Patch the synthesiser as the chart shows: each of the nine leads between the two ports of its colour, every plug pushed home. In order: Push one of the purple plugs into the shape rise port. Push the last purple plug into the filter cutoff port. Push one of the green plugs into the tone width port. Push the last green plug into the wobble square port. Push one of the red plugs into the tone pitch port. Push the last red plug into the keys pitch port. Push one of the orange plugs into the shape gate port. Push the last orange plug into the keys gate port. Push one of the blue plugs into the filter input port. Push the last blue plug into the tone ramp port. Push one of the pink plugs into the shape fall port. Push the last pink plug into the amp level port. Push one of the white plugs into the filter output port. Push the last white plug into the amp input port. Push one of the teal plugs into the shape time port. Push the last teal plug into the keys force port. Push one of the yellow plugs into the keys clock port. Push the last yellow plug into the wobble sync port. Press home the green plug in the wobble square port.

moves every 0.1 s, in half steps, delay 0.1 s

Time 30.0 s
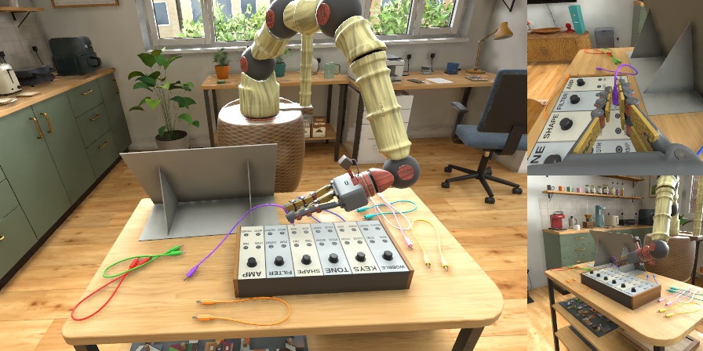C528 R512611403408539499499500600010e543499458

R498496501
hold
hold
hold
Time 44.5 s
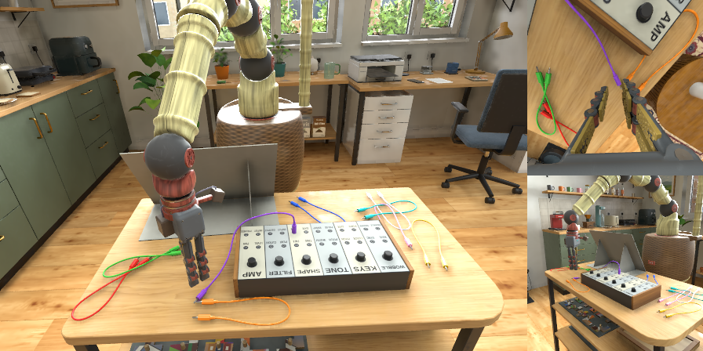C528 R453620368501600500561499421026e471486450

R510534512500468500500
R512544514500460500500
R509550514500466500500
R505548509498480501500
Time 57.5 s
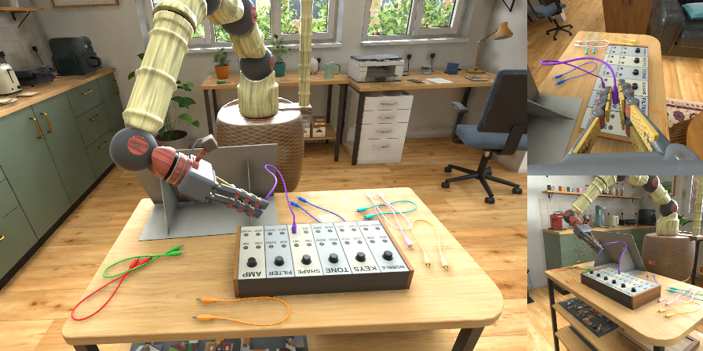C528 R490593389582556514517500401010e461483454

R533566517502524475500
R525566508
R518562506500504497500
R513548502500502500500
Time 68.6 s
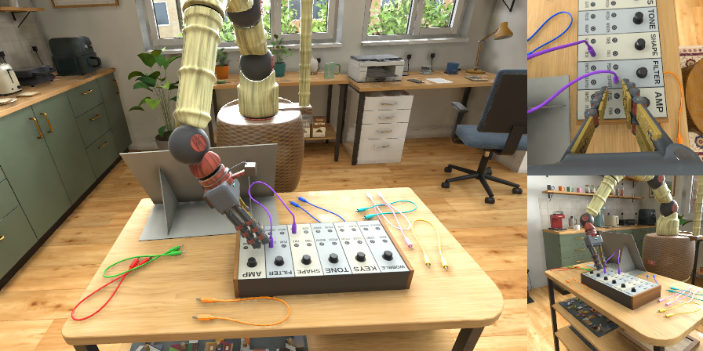C528 R488616391547588501502500400026e472475458

hold
hold
R494480502
R486458502
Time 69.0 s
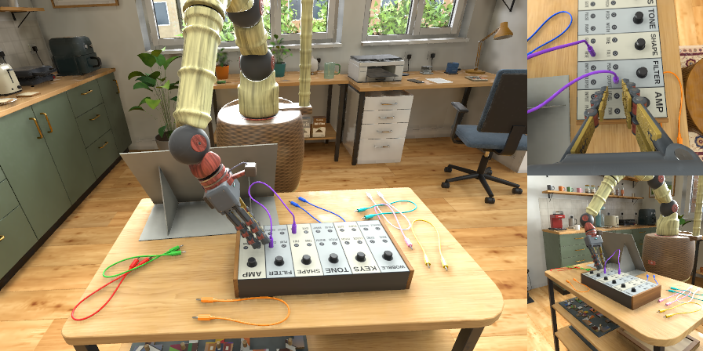C528 R489616391547588501502500400026e472475458

R474430501500496500500
R463414503501486502500
R447406503500460506500
R433412507499436508500
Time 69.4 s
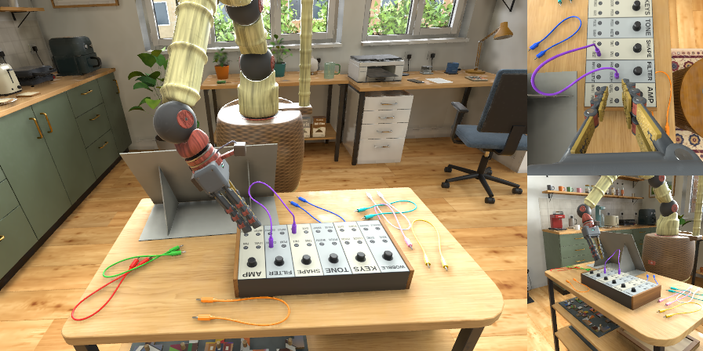C528 R482601391546589504509500400026e471469463

R424420506496420511500
R423432508496412511500
R422444510495410512500
R424458512493410511500
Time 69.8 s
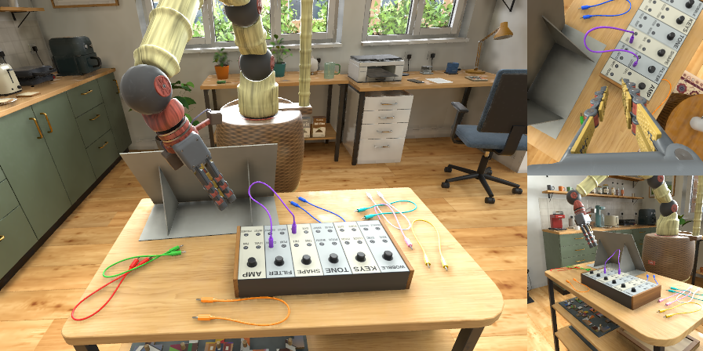C528 R466586392530592523562499421026e469466463

R422470513491408508500
R421480512490408506500
R420486510488408505500
R421492512487408503500
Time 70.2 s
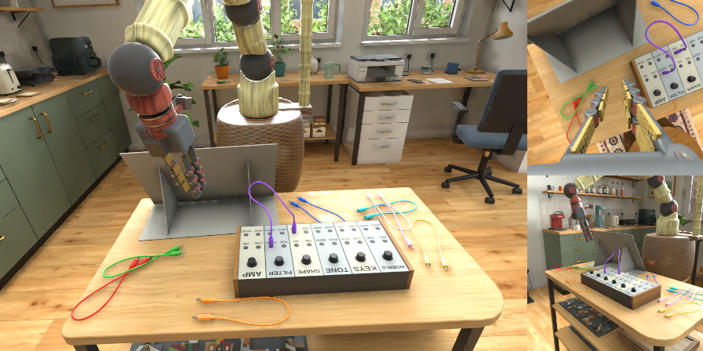C528 R450581394508596528597499475026e469464464

R420496510486410502500
R418502512486410499500
R417512510488410495500
R417524510489408493500
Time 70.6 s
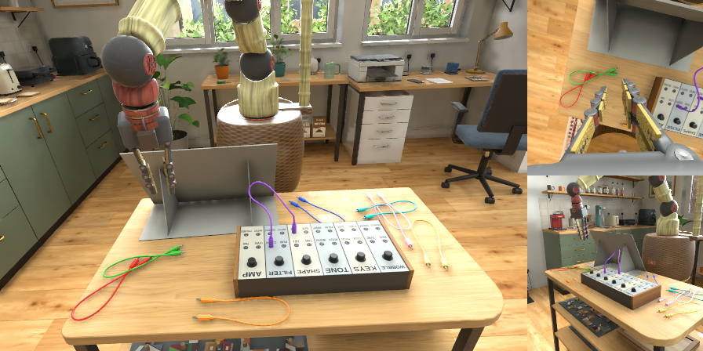C528 R435580396494598520595500531026e467460470

R418538509489408493500
R420552507489410491500
R424570506491416489500
R429584505494422490500
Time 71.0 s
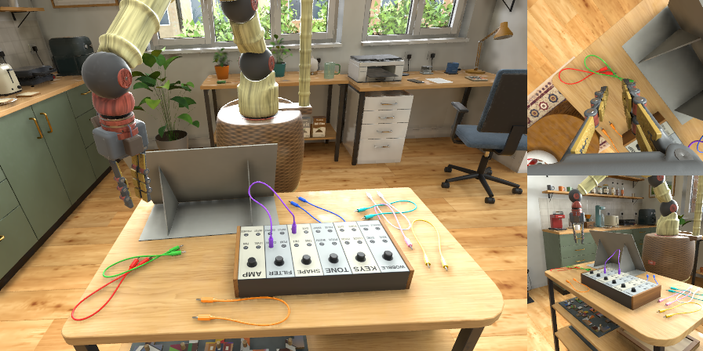C528 R415590397492599506550499587026e460461473

R437596506495428491500
R443600507496434493500
R451598504496442493500
R461592504498452494500
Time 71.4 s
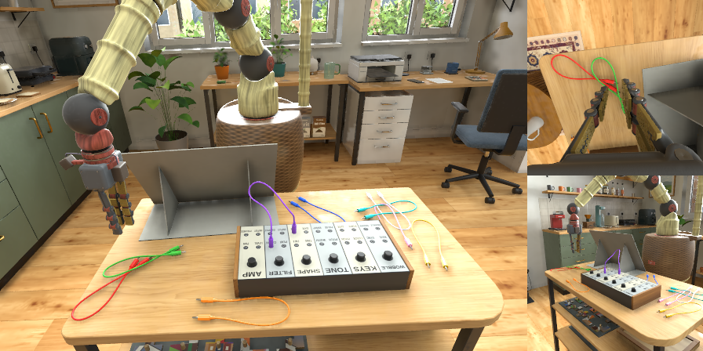C528 R402610398497600501501499600026e447473468

R477572504499470496500
R490550503
R498524501
R503506503498500501500
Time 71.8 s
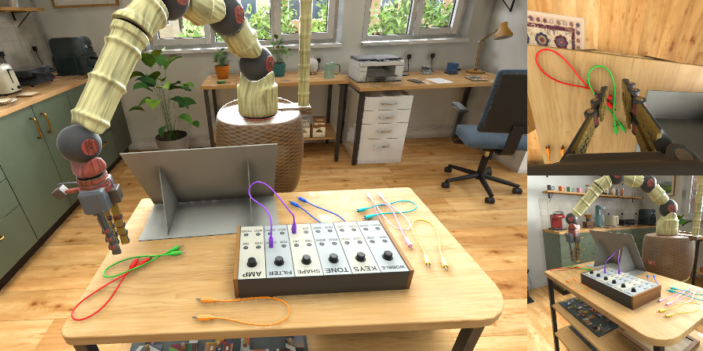C528 R397624398500600501483499599026e440485464

hold
hold
hold
hold
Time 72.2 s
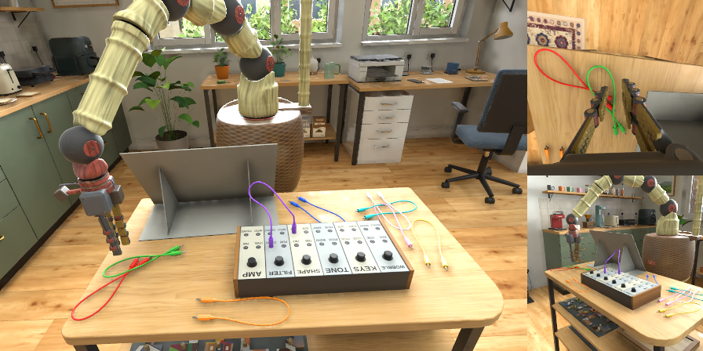C528 R397625398500600500483500599026e440485464

R504498502
hold
R504496502
hold
hold
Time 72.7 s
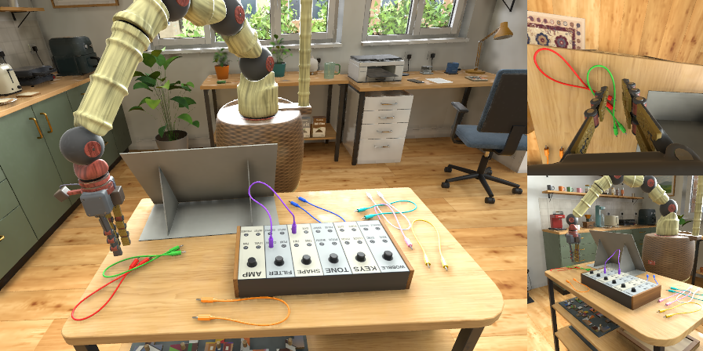C528 R397625398500600500483500599026e440485464

R501508502500496500500
R503520500500492500500
R503536500500490500500
R502542499498492501500
R501538502500494500500
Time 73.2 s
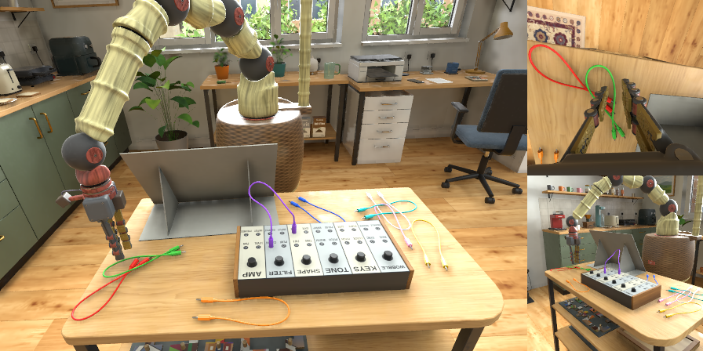C528 R397630398500600500479500598026e439488462

R503526503
R503510503
R503502503
hold
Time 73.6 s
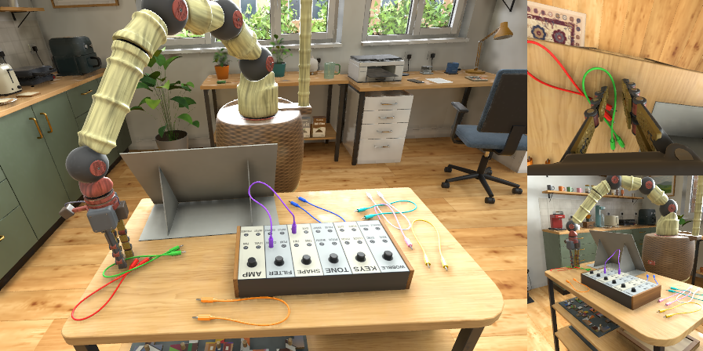C528 R397636397500600500476500597026e438493461

hold
R503500503500500500474
hold
hold
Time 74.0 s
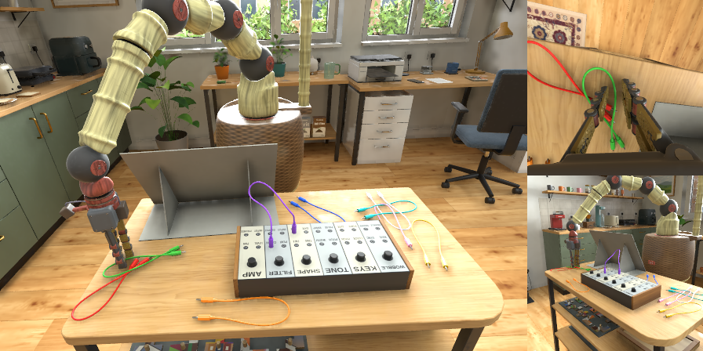C528 R397636397500600500476500597026e438493461

hold
hold
hold
R502500506
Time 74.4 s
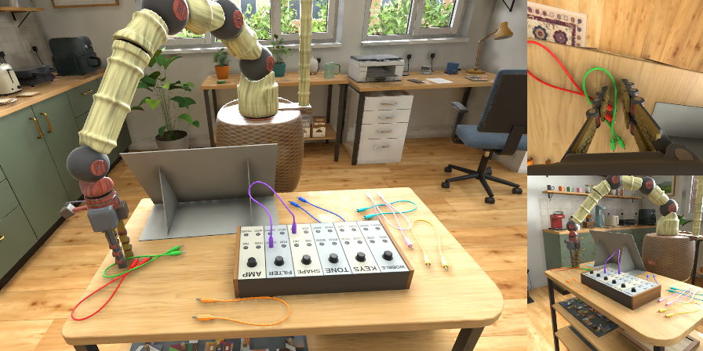C528 R397636397500600500476500597019e438493461

hold
hold
hold
hold
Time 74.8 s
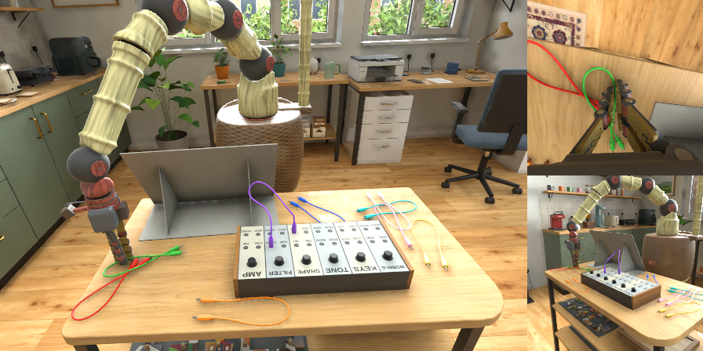C528 R397636398500600500476500597003e438493461

hold
hold
hold
hold
hold
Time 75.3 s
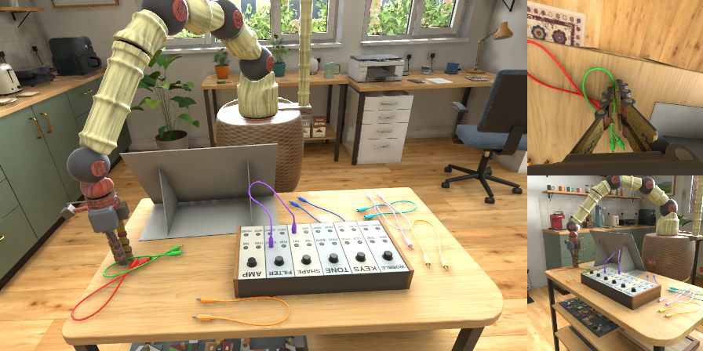C528 R397636398500600500476500597002e438493461

R501494502
hold
hold
hold
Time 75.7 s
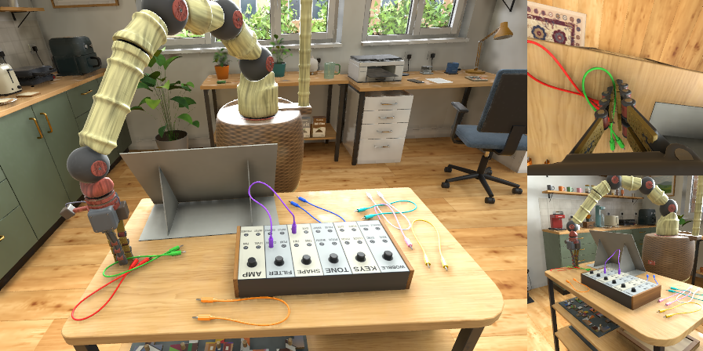C528 R397636398500600500476500597002e438493461

R501480502
R501460502
R503438500
R506428500500502500500
